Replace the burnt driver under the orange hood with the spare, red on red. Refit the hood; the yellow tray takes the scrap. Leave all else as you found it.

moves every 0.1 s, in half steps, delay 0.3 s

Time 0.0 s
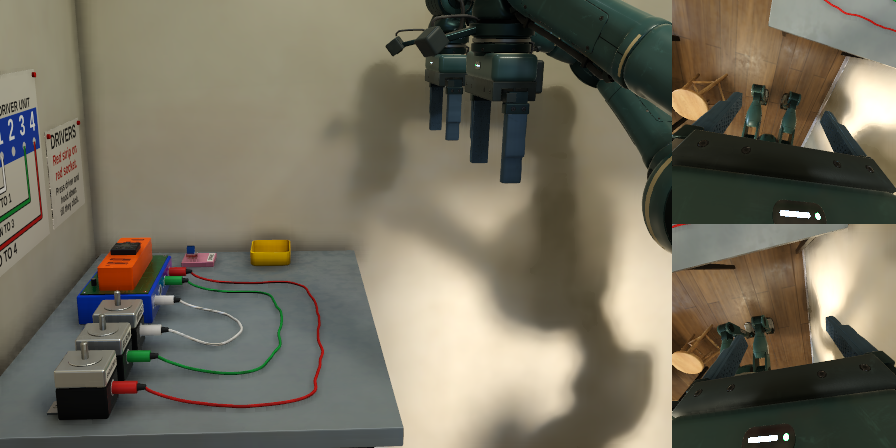C515 R548545558500600501490499600110e616515577 L547541454500600500490500599110e588521402

hold
R500496500 L500496500
R500484500e500484500 L500484500e500484500
R500466500e500466500 L500466500e500466500
R500454500e500456498 L500454500e500456502
R500450500e498456496 L500450500e502456506
R500456500e500458498 L500454500e502458502
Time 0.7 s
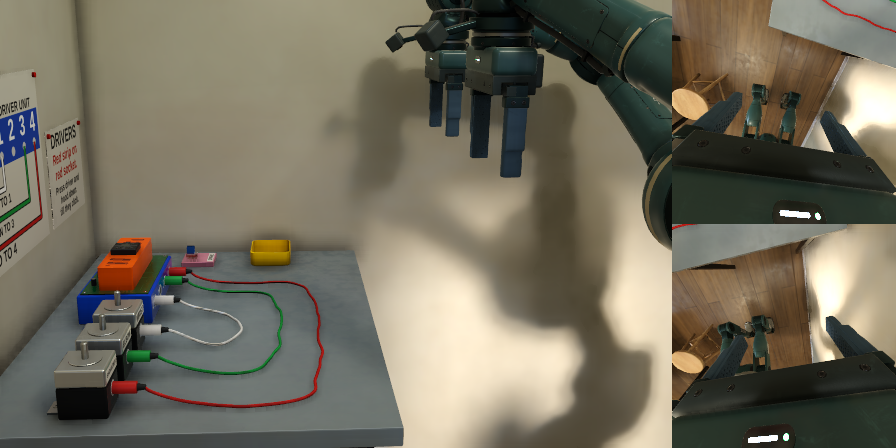C515 R548541558500600501490499600110e616511577 L547537454500600500490500599110e588517403

R500458500e500458500 L500458500e500458500
R500456500e500458500 L500458500e500458500
R500460500e500460500 L500460500e500460500
R500464500e500462500 L500464500e500462498
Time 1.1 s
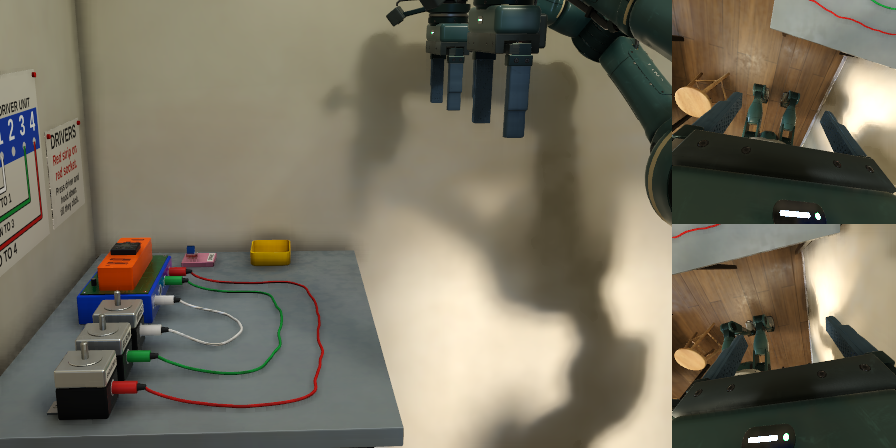C515 R548530558500600501490499600110e616502576 L547525454500600500490500600110e588507403

R500468500e500464504 L500468500e498464496
R500480500e502472506 L500480500e496472492
hold
hold
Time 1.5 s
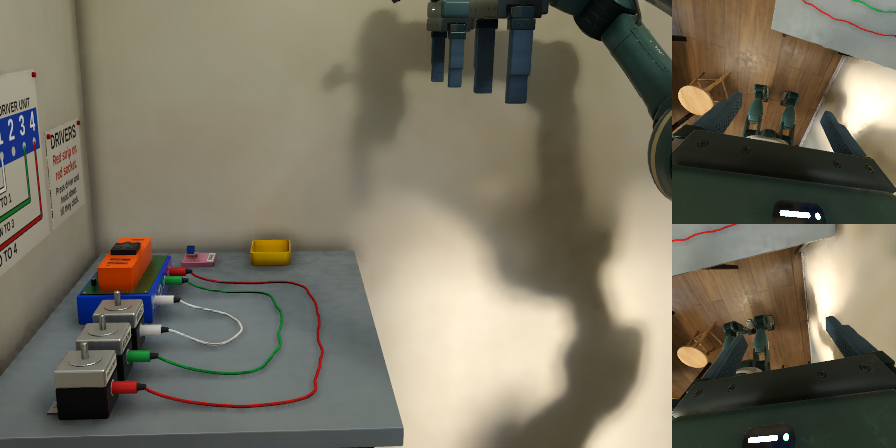C515 R548523558500600501490499600110e616493576 L547518454500600500490500599110e588499403

hold
hold
hold
L500498500 B501499502
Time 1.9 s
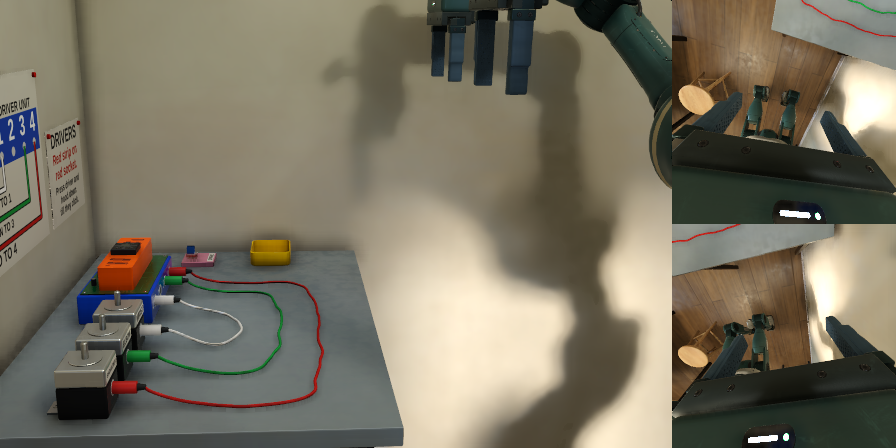C515 R548522558500600501490499600110e616491577 L547518454500600500490500599110e588497402

B505497510
B511494522
B518490534
B524487545
B528485555
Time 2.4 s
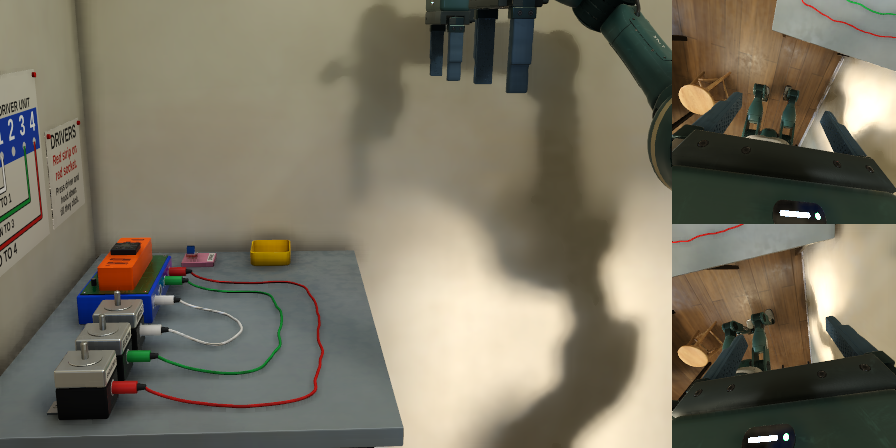C515 R545522557499600501488499599110e611491577 L547517453500600500488500599110e588497401

B532483563
B536481568
B539480573
B540479576
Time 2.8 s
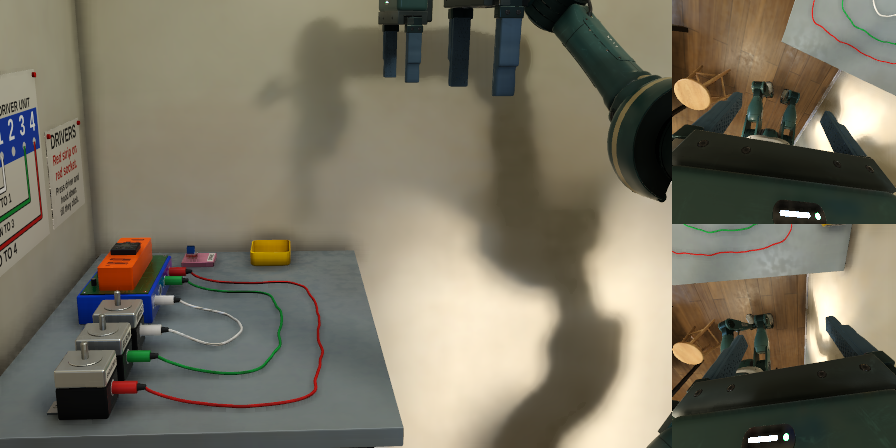C515 R517522541500600501471499596110e581491572 L537518439500600500471500596110e587497396

B539479577
B538480575
R502498500 B537481572
B535482566
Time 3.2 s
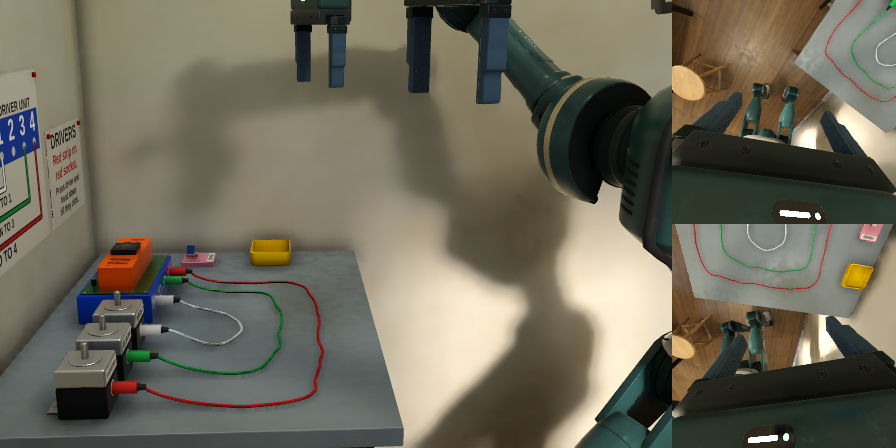C515 R489522517500600501453499588110e541491558 L528518421500600500453500588110e586497388

B530484558
B526486550
B520489539
B514492528
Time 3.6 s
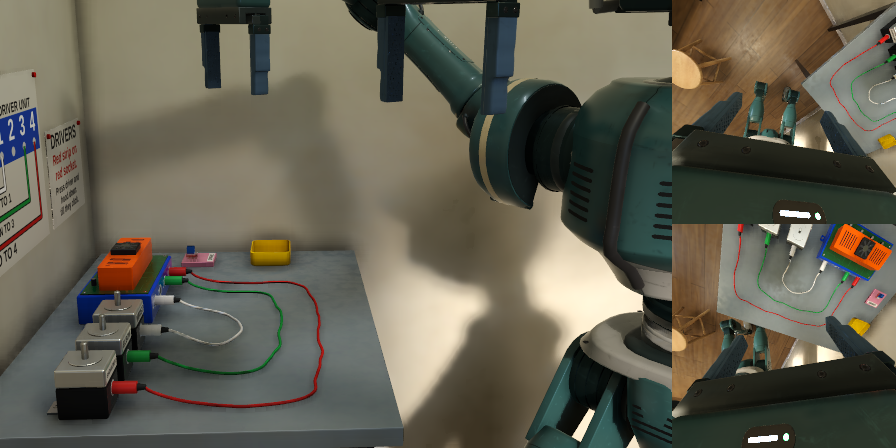C515 R466522486500600501435499576110e508491538 L524518401500600500435500576110e588497381

B508495517
hold
hold
hold
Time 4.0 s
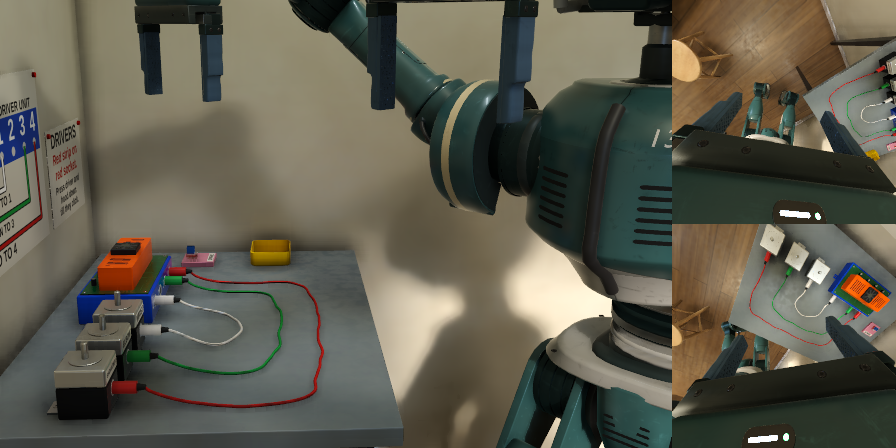C515 R456522468499600501427499569110e495491527 L524518390500600500427500568110e589497378

hold
hold
R492514514500504500500
R483528532500512500500
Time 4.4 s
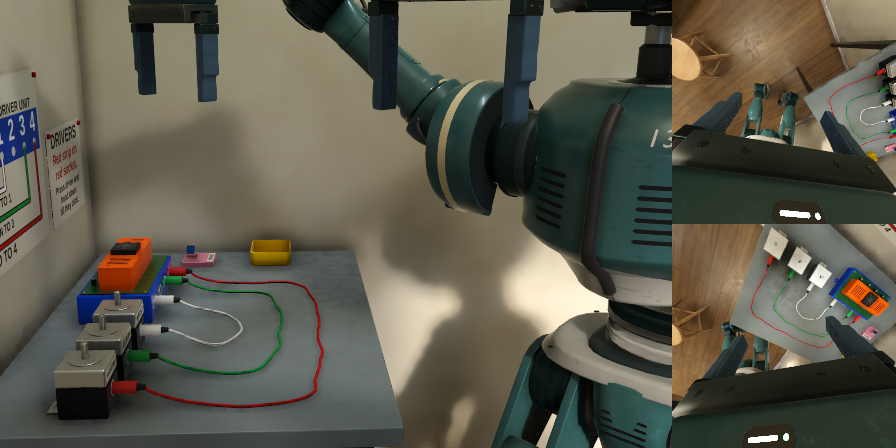C515 R456522468499600500427499569110e496491528 L524517390500600500427500568110e589497378

R477540544500530500500
R475544548500546500500
R475544546500556500500
R477540544500558500500
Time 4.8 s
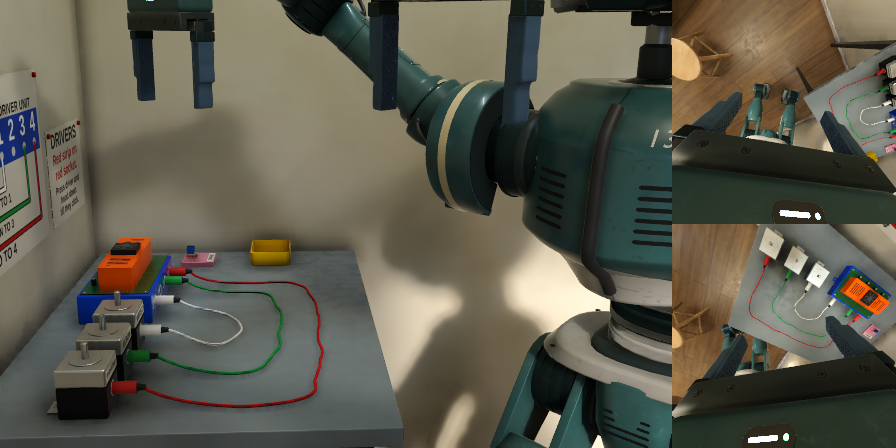C515 R453527474499600500435499576110e495495532 L524518390500600500427500568110e589497378

R477538542500558500500
R477540542502558498500
R477538542502558498500
R477538542500558500500
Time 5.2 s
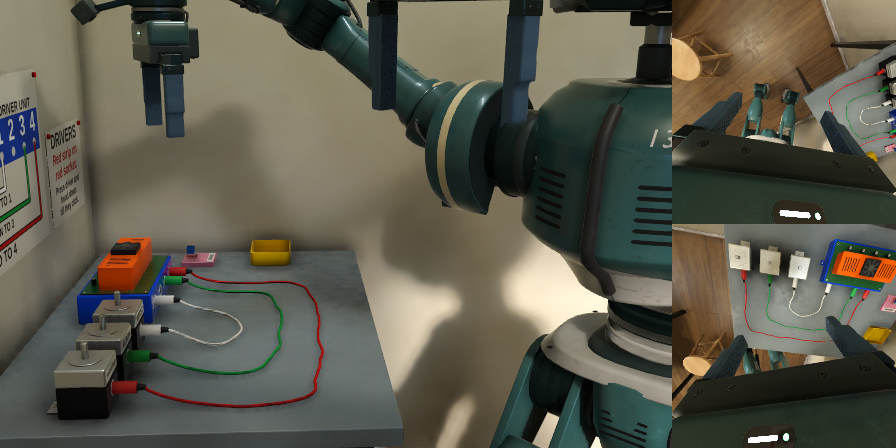C515 R448535482499600500468500595110e495500539 L524518390500600500427500568110e589497378

R479538542500558502500
R479538542500558500500
R477538540500556500500
R477540542502558500500
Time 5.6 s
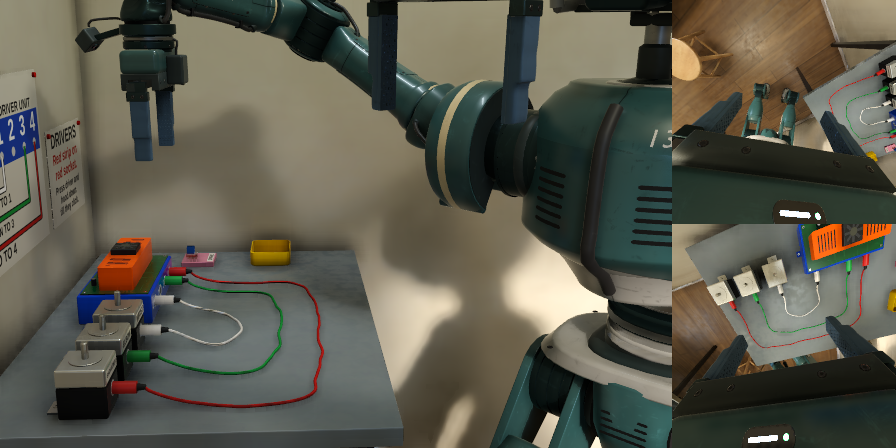C515 R442545492500600500518500598110e495505544 L524518390500600500427500568110e589497378

R477540542502558500500
R477538542500558500500
R477538542500558500500
R477538542502558500500
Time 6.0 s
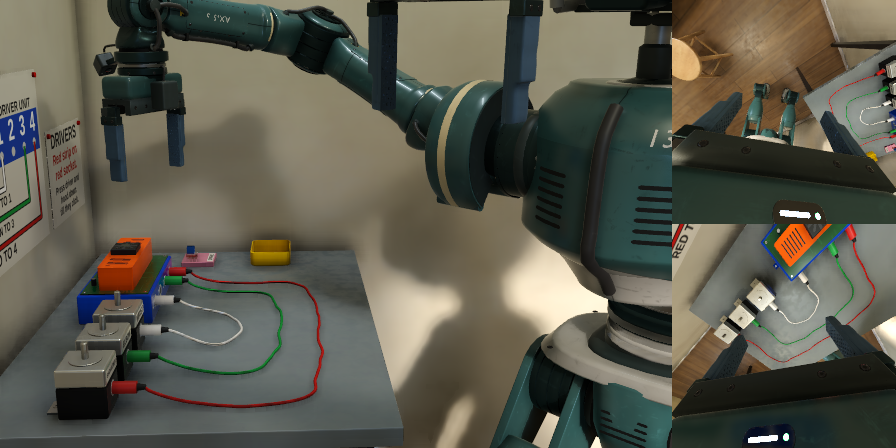C515 R438552500500600500553500585110e495510548 L524518390500600500427500568110e589497378

R479538542502558500500
R479538542502558502500
R477540544500556502500
R475542546500554500500
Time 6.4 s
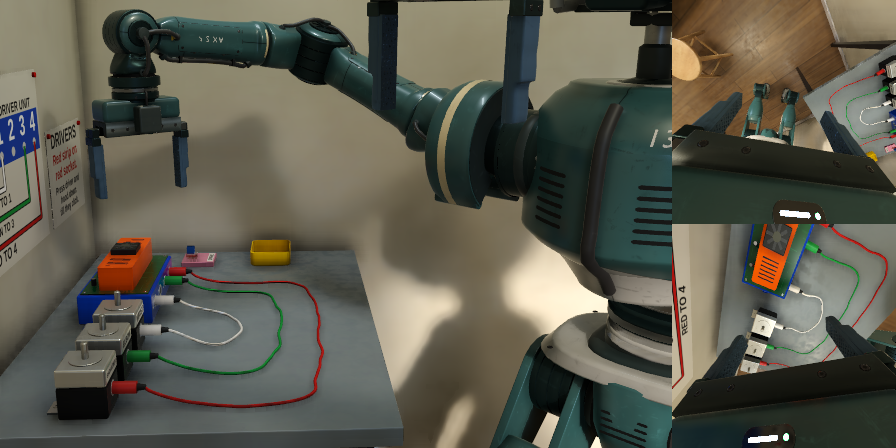C515 R432562510501600500588499548110e495513550 L524518390500600500427500568110e589497378

R475542548502542500500
R477540544502526500500
R483530532500512500500
R490518518
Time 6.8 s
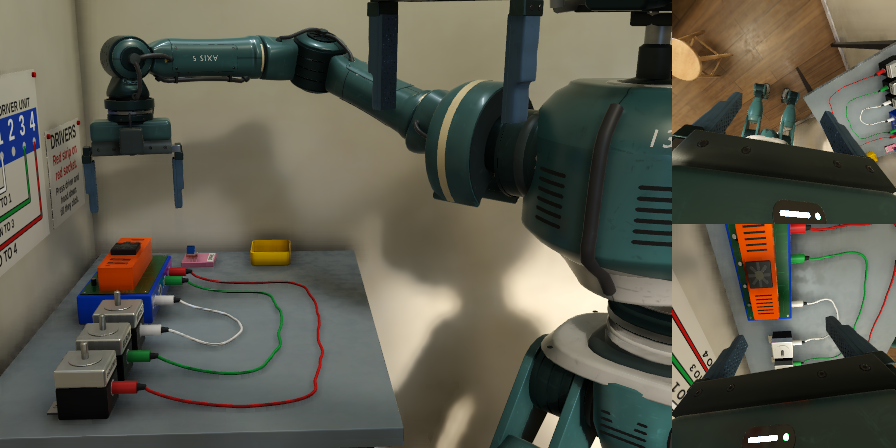C515 R427570519500600500599500514110e494517552 L524518390500600500427500568110e589497378

R494508510
R496504506
hold
hold
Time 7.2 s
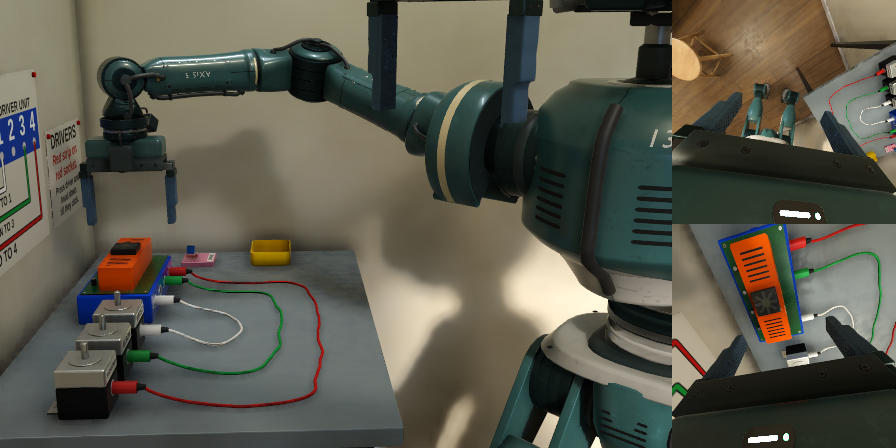C515 R424575524501600500600499506110e493520552 L524518390500600500427500568110e589497378

hold
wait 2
R502500500
hold
hold
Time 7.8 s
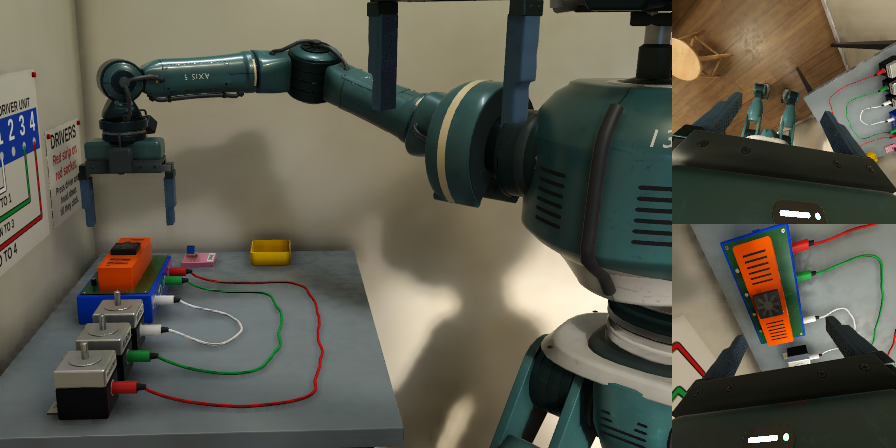C515 R423576525500600500600500506110e493520552 L524518390500600500427500568110e589497378

hold
R492510512500500500464
R486524524
R481542530
R479556532
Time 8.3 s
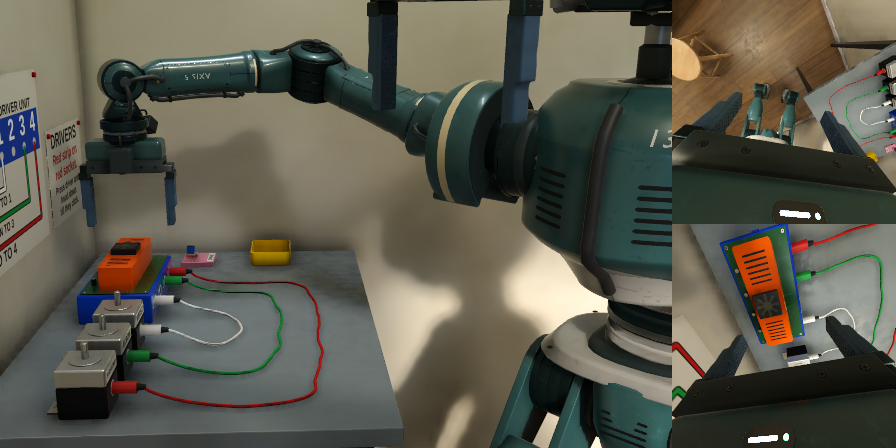C515 R423576525500600500600500506110e493521552 L524518390500600500427500568110e589497378

R486558524
R494554512502500502500
R498540502
R498526500
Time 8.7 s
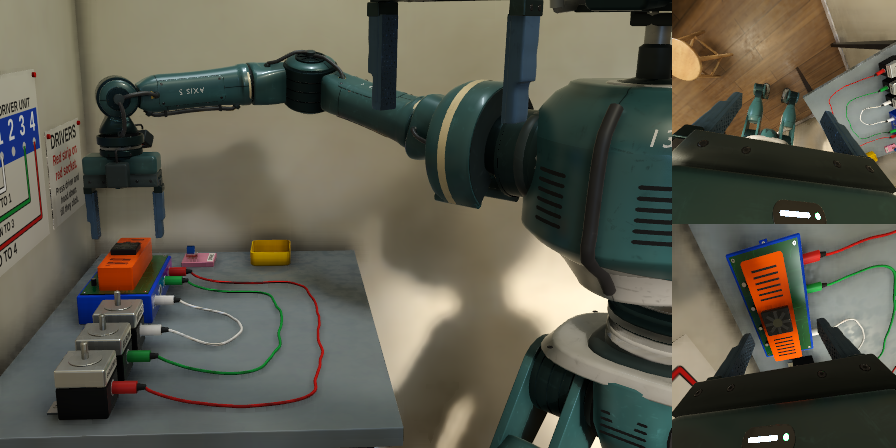C515 R419587532501600500600499506074e491527552 L524518390500600500427500568110e589497378

R500514500
hold
hold
R500500500500500500460
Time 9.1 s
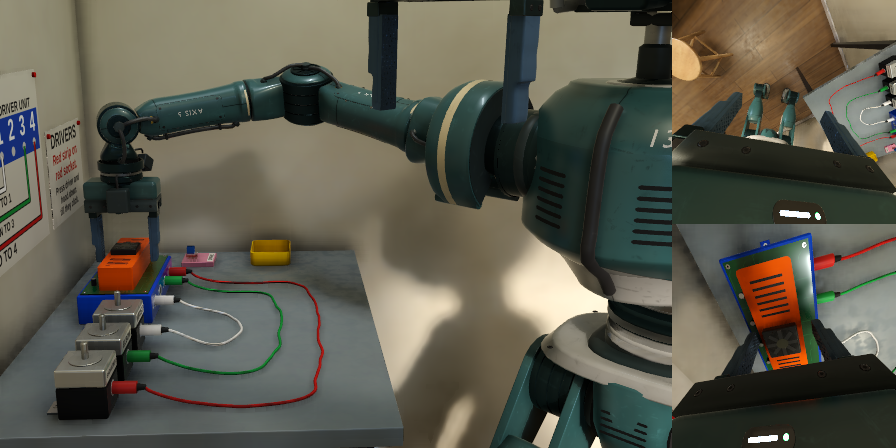C515 R419594532500600500600500506074e491530552 L524518390500600500427500568110e589497378

R500500500500500500460
R500500500500500500460
R500500500500500500460
R502500500500500498460
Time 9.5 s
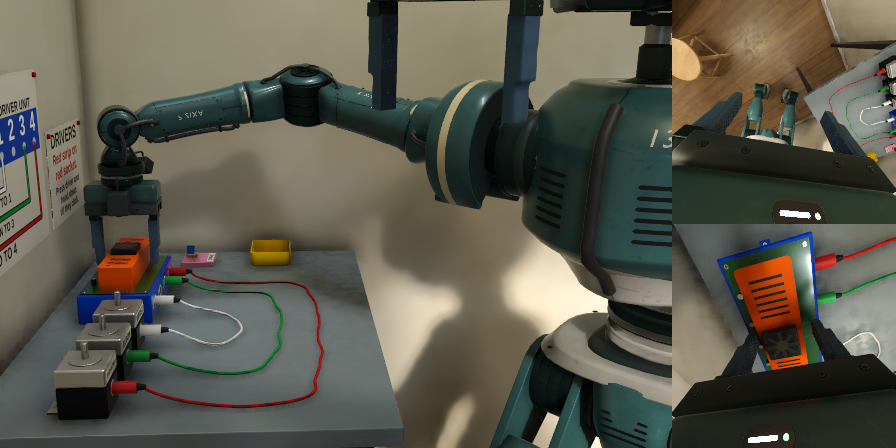C515 R419594532500600500600500506065e491530552 L524518390500600500427500568110e589497378

R502500500500500498490
R502498500500500500490
R502494500500500500490
R502486500
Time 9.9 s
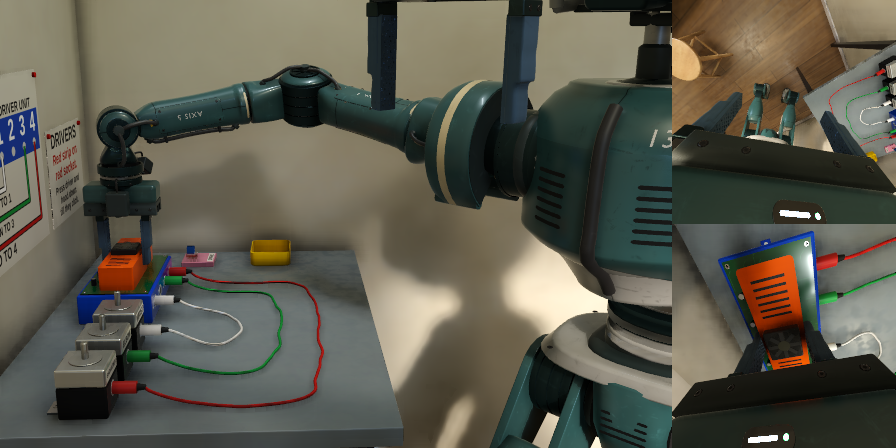C515 R418594532500600500600500506051e490530552 L524518390500600500427500568110e589497378

R502474500
R502462500
R500458500
R500460500
